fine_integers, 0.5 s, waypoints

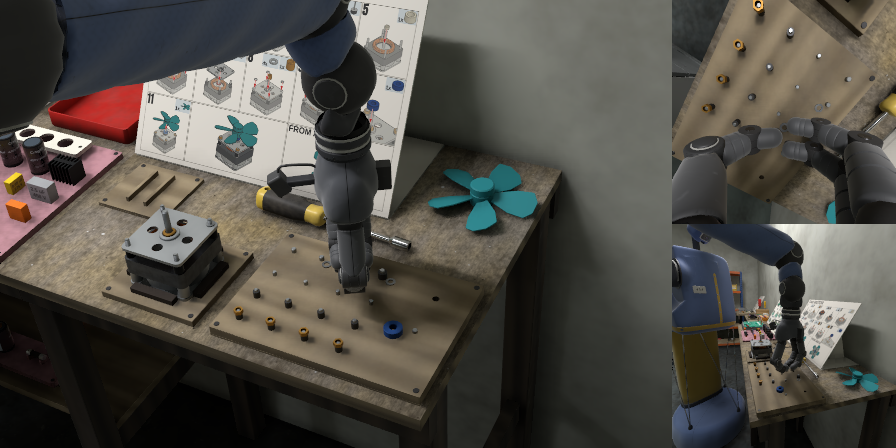R 826 -65 25, -1 0 -100, 4 100 0, 2, tips 0 -14 159, 15 13 161, -15 9 159. Camera 787 -917 766, 2 79 -62, 99 -9 -7
82601,-6496,2454,-585,-31327,44,188,0,-1360,15853,1517,1255,16078,-1517,901,15880

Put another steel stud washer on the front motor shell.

82613,-6443,3211,-588,-31310,66,49,0,-1209,15747,1517,1022,15920,-1517,910,15873
